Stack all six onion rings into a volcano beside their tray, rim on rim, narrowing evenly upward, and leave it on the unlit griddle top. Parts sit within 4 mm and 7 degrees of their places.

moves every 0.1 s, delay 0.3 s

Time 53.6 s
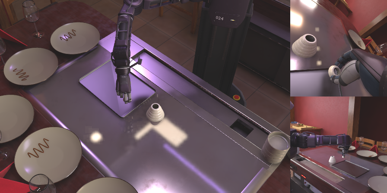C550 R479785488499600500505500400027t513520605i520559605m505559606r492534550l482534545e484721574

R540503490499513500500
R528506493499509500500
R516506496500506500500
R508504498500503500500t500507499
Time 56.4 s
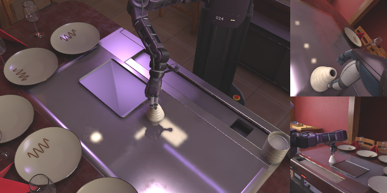C550 R508781481500600500472500404057t513504605i520574606m505574606r492533552l482534546e490715562

R529476528r500501501l500500501
R527485526l500499503
R522492521
R515497515l500500501e500495503
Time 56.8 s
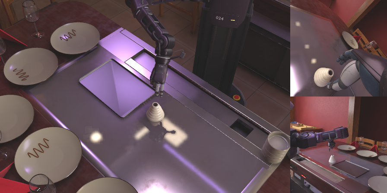C550 R515767487500600500472500404059t513503605i520575605m505575605r492533554l482534547e488708567

R509499508l500500501
hold
hold
R501500501
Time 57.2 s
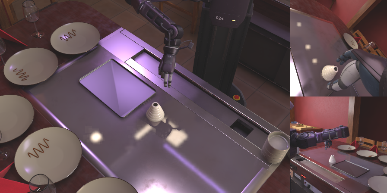C550 R523763496500600500472500404059t513503605i520575605m505575605r492534555l482533550e487706570

hold
hold
hold
hold
